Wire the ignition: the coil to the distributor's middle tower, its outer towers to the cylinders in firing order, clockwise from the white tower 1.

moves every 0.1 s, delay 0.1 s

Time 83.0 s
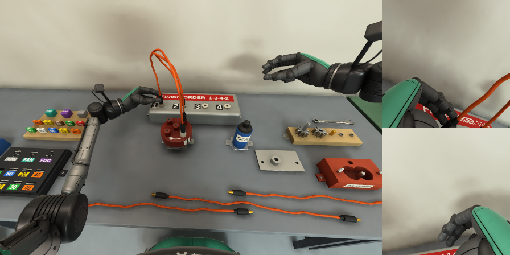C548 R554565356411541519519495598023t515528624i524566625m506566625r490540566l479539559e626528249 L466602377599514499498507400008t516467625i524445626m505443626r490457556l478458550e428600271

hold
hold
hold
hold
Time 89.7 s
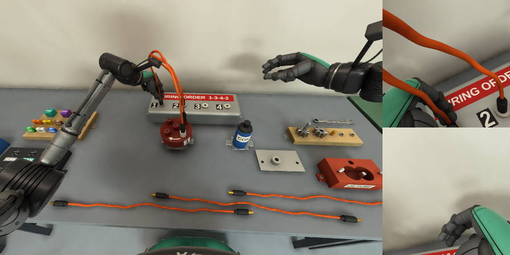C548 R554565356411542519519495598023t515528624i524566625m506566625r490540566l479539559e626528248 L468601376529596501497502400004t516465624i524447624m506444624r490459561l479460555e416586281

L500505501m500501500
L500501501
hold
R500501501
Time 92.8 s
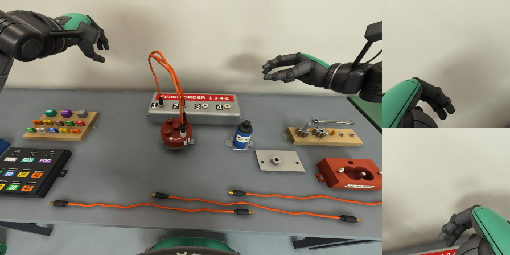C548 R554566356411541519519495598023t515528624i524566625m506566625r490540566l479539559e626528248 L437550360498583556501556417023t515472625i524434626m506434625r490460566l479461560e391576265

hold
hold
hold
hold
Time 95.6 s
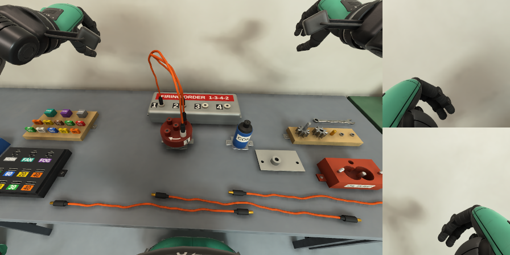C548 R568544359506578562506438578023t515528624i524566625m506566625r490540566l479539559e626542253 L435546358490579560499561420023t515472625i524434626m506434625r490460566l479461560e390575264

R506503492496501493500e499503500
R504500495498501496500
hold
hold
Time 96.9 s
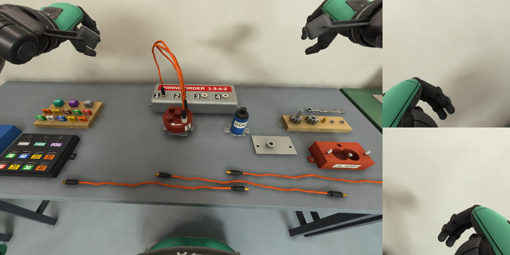C548 R571544356513581558502442581023t515528624i524566625m506566625r490540566l479539559e626543255 L435546358490579560499561420023t515472625i524434626m506434625r490460566l479461560e390575267

B432502497
B434501498
B439501499
B447501499
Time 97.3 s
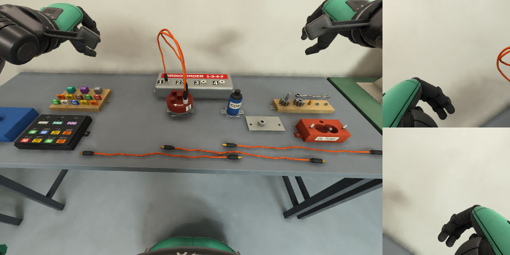C548 R571544356513580558502441581023t515528624i524566625m506566625r490540566l479539559e626543256 L435546358490579561499561421023t515472625i524434626m506434625r490460566l479461560e390575267

B457501498
B469501499
B482501499
hold
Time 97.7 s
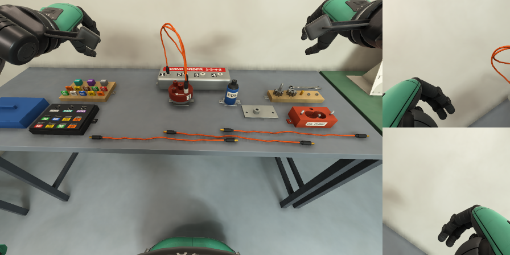C548 R571544356513580558502441581023t515528624i524566625m506566625r490540566l479539559e626543254 L435546358490579561499561421023t515472625i524434626m506434625r490460566l479461560e390575266

hold
hold
hold
hold
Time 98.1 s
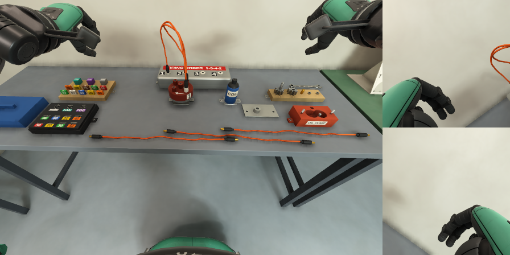C549 R571544356513581558502442581023t515528624i524566625m506566625r490540566l479539559e626543251 L435546358490579560499560420023t515472625i524434626m506434625r490460566l479461560e389575263

hold
hold
hold
R500501501
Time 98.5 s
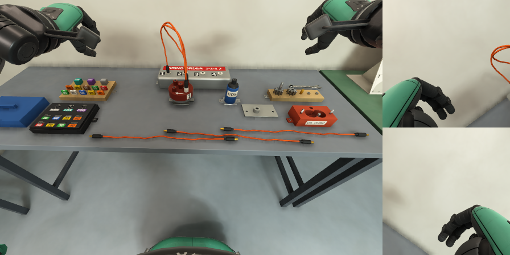C548 R571544356513580558502441581023t515528624i524566625m506566625r490540566l479539559e626543252 L435546358490579561499561421023t515472625i524434626m506434625r490460566l479461560e390575264

hold
R500499499
Re499506502
Re497514505
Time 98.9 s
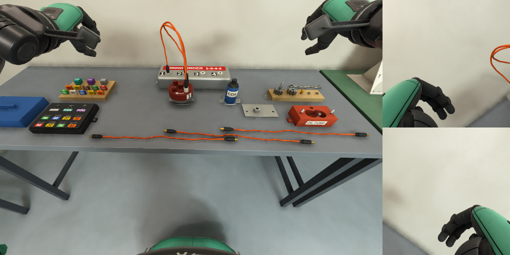C548 R571544356513580558502441581023t515528624i524566625m506566625r490540566l479539559e626543252 L435546358490579560499561421023t515472625i524434626m506434625r490460566l479461560e390575264

Re496520506
Re494523507
Re492526509
Re490531509
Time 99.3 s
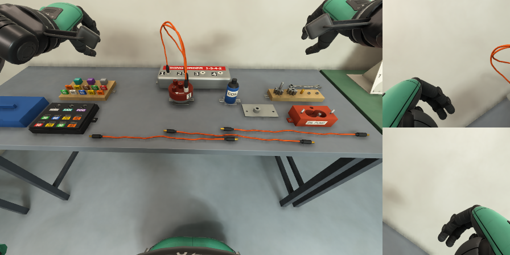C548 R571544356513580558502441581023t515528624i524566625m506566625r490540566l479539559e624550254 L435546358490579560499561420023t515472625i524434626m506434625r490460566l479461560e389575264

R500501500e486533512
Re482537513
R500501500e478540514
Re473541515
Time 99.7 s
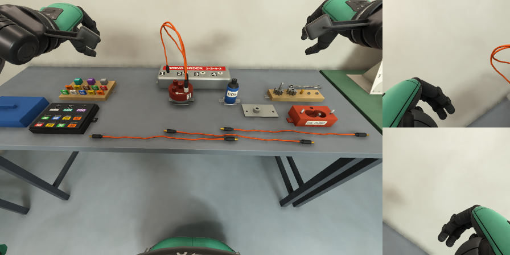C548 R571544356513580558502441581023t515528624i524566625m506566625r490540566l479539559e619563258 L435546358490579560499561421023t515472625i524434626m506434625r490460566l479461560e389575264

R501500500e469539515
R501500500e465537516
Re461535516
R500501500e458532516
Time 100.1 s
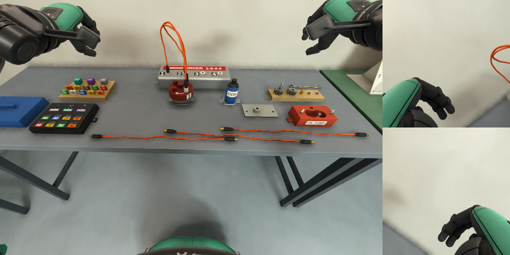C548 R571544356513580558502441581023t515528624i524566625m506566625r490540566l479539559e607579264 L435546358490579560499561421023t515472625i524434626m506434625r490460566l479461560e389575264

R500501500e455528515
Re452524514
R500501499499500500500e450520514
Re457513512
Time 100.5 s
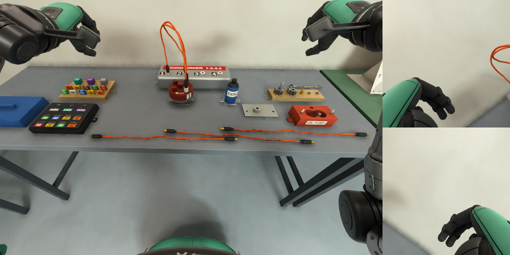C548 R571544356513580558502441581023t515528624i524566625m506566625r490540566l479539559e589591270 L435546358490579560499561421023t515472625i524434626m506434625r490460566l479461560e390575264

hold
R500500500
hold
hold
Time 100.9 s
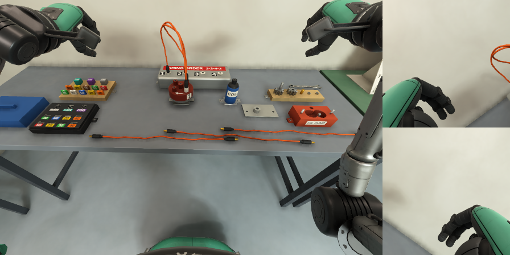C548 R571544356513581558502441581023t515528624i524566625m506566625r490540566l479539559e578594273 L435546358490579560499561421023t515472625i524434626m506434625r490460566l479461560e390575264

hold
R504506498498501500500t500497500i500503500m500503500 L505505499497500500500t500503500i500497500m500497500
R509513496494501500500 L512513498494501500500
R518526492489501501500 L525524497489501501500
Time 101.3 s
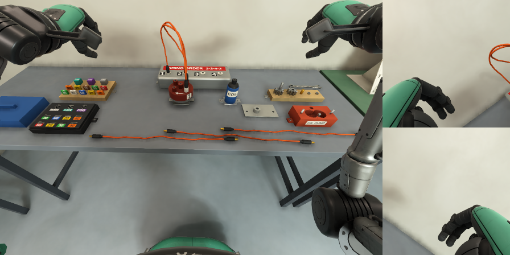C548 R572546355514582556502443582026t515526624i524567625m506568625r490540566l479539559e579594272 L437548358490581559499559419026t515474625i524432626m506433625r490460566l479461560e390575264

R526536490485502501500 L535534496485501502500
R533547487481502501500 L543542496481502502500
R536551485479502502500 L547548495478502502500
R537553485478503502500 L549550495477502502500
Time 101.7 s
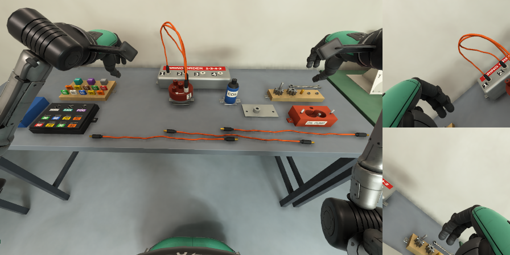C548 R583562350514592537505462593029t515525624i524568625m506569625r490540566l479539559e582597267 L451562356490591540496540408029t515475625i524431626m506431625r490460566l479461560e397577272

R535553485478503501500 L548550494478502502500
R532552486481502501500 L544550495480502501500
R527550488485501501500 L538549495484502501500
R521548491491501500500e498510479 L529548496489501500500
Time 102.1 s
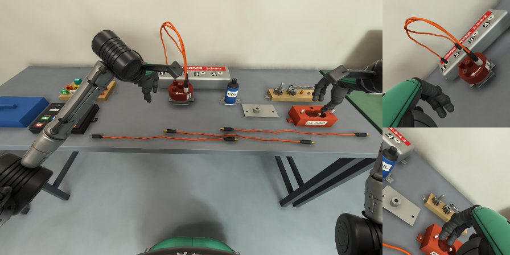C548 R596584344512599509508490599029t515525624i524568625m506569625r490540566l479539559e586599259 L469583353488599512493511401029t515475625i524431626m506431625r490460566l479461560e411582281

R516546493495501500500 L520547497494500500500
R511545494 L514547497498500500500
R510543494 L511545498
R509540495 L510542497e499510488
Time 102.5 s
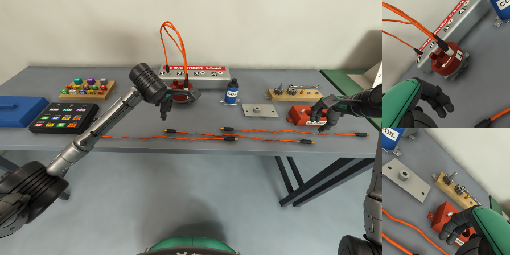C548 R603602341512599502509497600029t515525624i524568625m506569625r490540566l479539559e585603250 L477602351488599504492503400029t515475625i524431626m506431625r490460566l479461560e417587280

R509536496 L509537498
R506527497 L506527499
R503518498 L504518499
R501507499 L502508499
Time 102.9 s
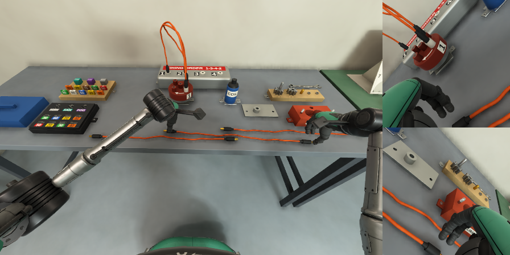C548 R606616339512599502509496599029t515525624i524568625m506569625r490540566l479539559e582606242 L481616351488599504492503400029t515475625i524431626m506431625r490460566l479461560e417591276

hold
R500499500 L500500500
hold
hold
R500502502 L500501502
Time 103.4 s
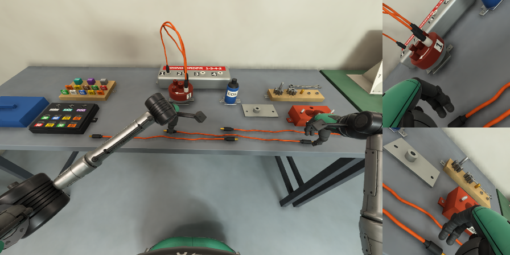C548 R606617339512599503509496599029t515525624i524568625m506569625r490540566l479539559e582606241 L481617351488599504492504400029t515475625i524431626m506431625r490460566l479461560e418592275

R499504504 L500503504
R498508507 L501507507
R498511509500499500500 L502510509
R498514509 L502512508
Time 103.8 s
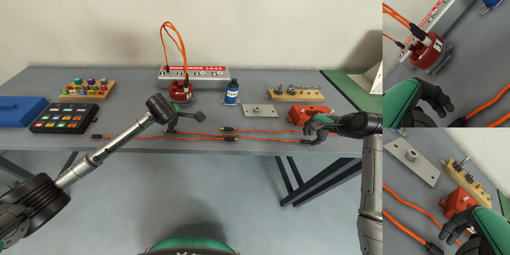C548 R606619341512599503509496599029t515525624i524568625m506569625r490540566l479539559e582606241 L481619352488599504492503400029t515475625i524431626m506431625r490460566l479461560e418592275

R498515506 L501513506500501500500
R499513503 L500513503
R499511501 L500511501
R500508500 L500508499
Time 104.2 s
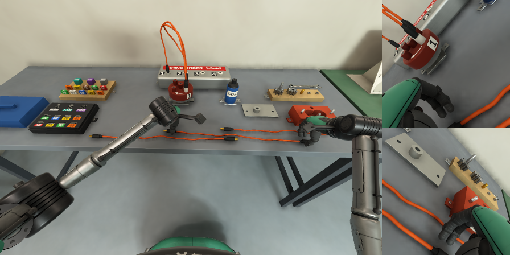C548 R605624343512599502508496600029t515525624i524568625m506569625r490540566l479539559e581606242 L482624355488599504491503400029t515475625i524431626m506431625r490460566l479461560e419593275

R500506500 L500505499
hold
L500503500
hold
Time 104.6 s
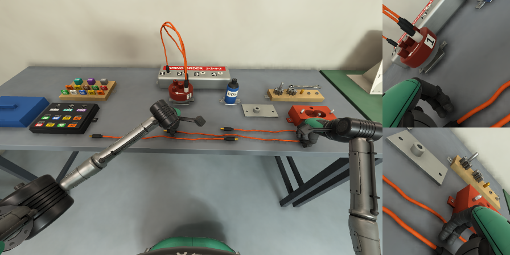C548 R605626344512599503508496600029t515525624i524568625m506569625r490540566l479539559e580607242 L482626355488599505491504400028t515474624i524431626m506431625r490460566l479461560e420593275

Lt501501500
Lt501501500
Rt500505500i500496500m500495500 L500502500t501495500i500506500m500505500
R500501500 L500501501t501496500
Rt500506500i500496500m500495500 Lt501495500i500507500m500505500
R500501501t501505500i500496500m500495500 L499501501t500496500i499507500m500505500
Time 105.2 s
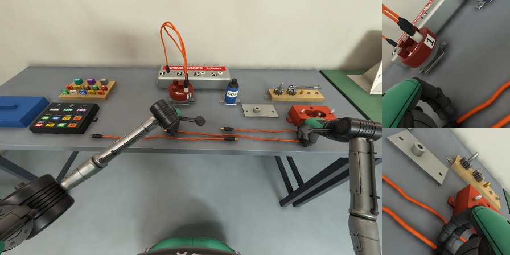C548 R605626344512599503508496600022t514528625i524565625m506565625r490540566l479539559e580607242 L482626355488599504491503400022t515472624i524436626m506436625r490460566l479461560e420593275

Rt501505500i500496500m500495500 Lt500501500i499507499m500505500
Rt501506500i500496500m500495500 Li500508499m500505500
Rt501506500i500496500m500495500 L500501500i500506500m500505500
R500502501t501502499i500496500m500499499 Li500505500m500506500
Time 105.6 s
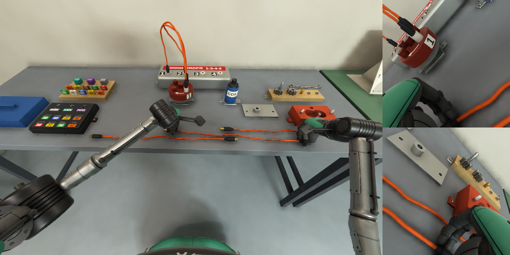C548 R605626344512599503508496600014t514531625i524560625m506559626r490540566l479539559e580607241 L482626355488599505491504400013t515471624i524444625m506441626r490460566l479461560e420593275

Ri500495500m500500499 L500502500t500499500i500501499m500501499
Ri500495500 Lt501488497i499504497m499504497r500499499l500500499
R500502500i500495500 Lt502479494i498507496m499508495r500500497l500500497
Rt501507499i499498499m500497499 Lt503474491i497510496m499511495l501500497
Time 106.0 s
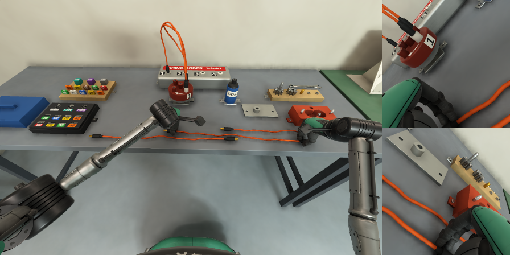C548 R605626344512599503508496600012t515530624i524555626m506560625r490540566l479539559e580607242 L482626355488599504491503400010t515471624i524447624m506444625r490460565l478461559e420593275

R500502500499500500500t502517495i498495497m500493497r500500498l500500498 L500501501r500500497
Rt503525491i497490495m499489495r500500497l501500497 Lt503475491i498511496r500500497l501499498
Rt503527490i498488495m499488495r500500497 Li498512495m500511494l500500498
Ri498488495r500500497l501501497 Lt503475491m500512494r500500497l500500498
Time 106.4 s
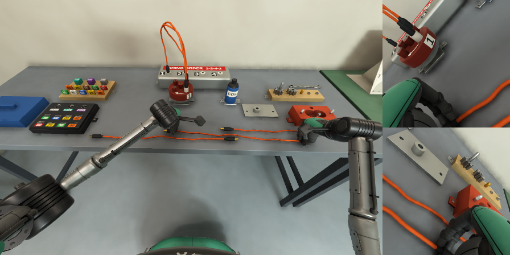C548 R605626344512599502508497600009t514533624i523555625m506558625r490540564l479539557e580607242 L482626355488599504491503400008t515469624i523447625m506444625r491460561l479460556e420593275

R500500500r500500497 L500500500t503474491i497512495l500500498
R500497500i497488495m499488494r500500497l500500498 L501497500r499500497l500499498
R497491500r500500497l500500498 L501491500
R494482501501500501500 L501481500500499498500t502481494i499510497m498510496r500499498l500499498
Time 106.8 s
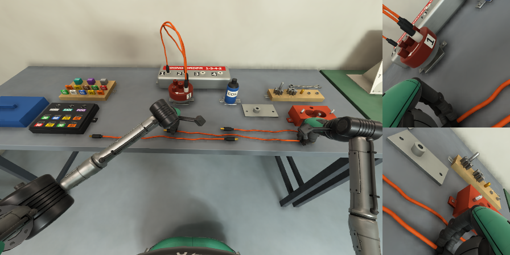C548 R604626343512599502508497600008t514534624i524555625m506558625r490540560l479540554e580606241 L482625355488599504491503400008t515469624i523447625m508444625r490460558l479460553e420593275

R488472501501500504500i497487495r500501497l500501498 L499471499500499495500
R482463501501501507500 L495461499501498492500r500499499
R476457502502501510500 L491453498501498489500t502480494i497510496m498511495r499499499l500499499
R472454502502501512500t503526490r499501499l500501499 L489448497500497487500e487491502
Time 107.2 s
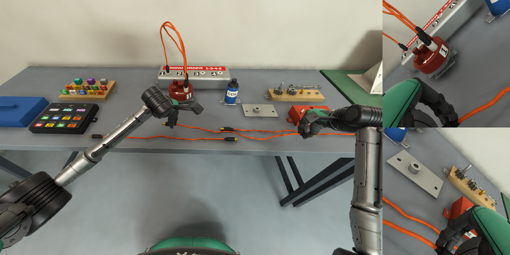C548 R599614344506600503509496599008t514533624i524555625m506558625r490541557l478541552e580606245 L481613355496600505494505400008t515470624i524448626m507444626r490459557l478459551e418592276

R471453502502501513500 L488447497500497485500t502477493i497511496m498512495r500498499e487491502
R472453502502501514500 L487448497500497484500t503474491i497512495m499513494
R473454502502501515500m499487494r500502499 L486453497501497483500t503471489i496514494m499514493
R474455502502502516500 L485456497501497482500
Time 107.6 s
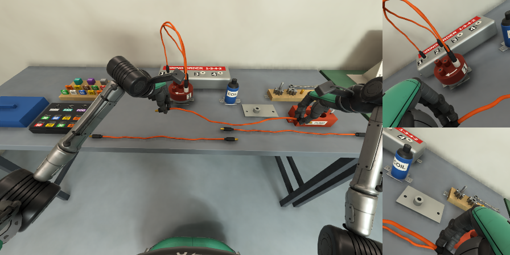C548 R587595345488599507512495599008t514534624i524555625m506558625r490542556l478542551e578604254 L477592353517598506499506400008t515470625i524448626m507445626r490457556l478458551e414589276

R475457502502502518500e496489525 L484460498500496482500
R475459502503502519500e499489521 L483461498500496481500m498514493
R477459502503502520500e506489516 L484461497501496481500t503474491i497513495m499513494
R477460502504502520500e513489511 L484462497501497481500t502478493i498511496m500511495
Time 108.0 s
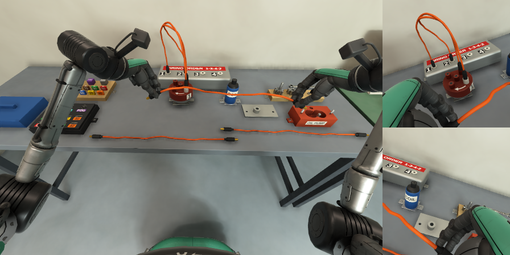C548 R576578346464593510516495599008t515533624i523555625m505558625r490543556l478542551e576600265 L471575352541591509506507400008t515470625i523448626m504446626r490457556l478458551e411588274

R477459502504502520500e519488507 L485462497501497481500
R476460502504502520500e520488505 L485463497500496481500
R476461502503502520500e517489505 L484463497500496481500
R476461502503502520500e512490506 L484463497501497481500
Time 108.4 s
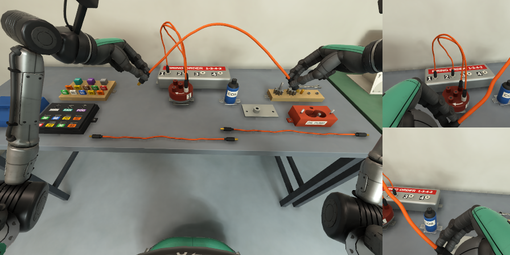C548 R565561347441579516520496598008t515533624i523555625m505558625r490543556l478542551e583595268 L466559351563577512513505401008t515470625i525449626m505446626r490457556l478458551e410589273

R476461502503502520500e505491508 L484463497501497481500
R476461502504502520500 L485463497501496482500
R477463502504502519500 L486464497501496482500
R478466502503502518500 L487467498501497483500
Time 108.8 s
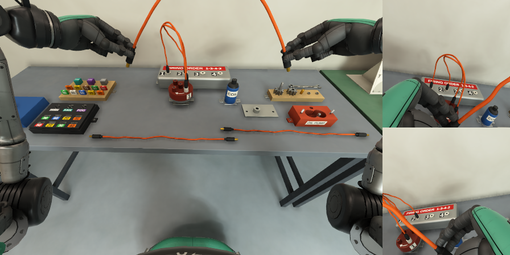C548 R555545347422559520524498597008t515533624i523555625m505558625r490543556l478542551e585592272 L460544350580558517519503402008t515471625i525449626m505446626r490457556l478458551e412589274

R482472502502502515500 L489474498500498486500
R488481501502501510500 L492482499500498490500
R493489500501500506500 L496489499
L499495499500500498500
